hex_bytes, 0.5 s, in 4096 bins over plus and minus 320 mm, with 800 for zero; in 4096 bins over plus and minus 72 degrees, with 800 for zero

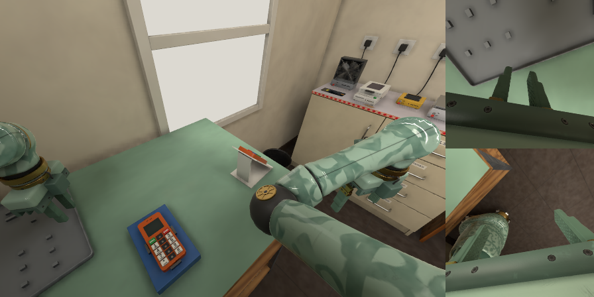R 354 414 280, 0 100 0, 97 0 23, 110. L -388 401 245, 1 100 0, -16 1 99, 27. Base. Camera 461, 0 63 77, 100 0 0

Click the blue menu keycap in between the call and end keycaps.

800800800800800800000B0B99F8017F87FF467C12800800800
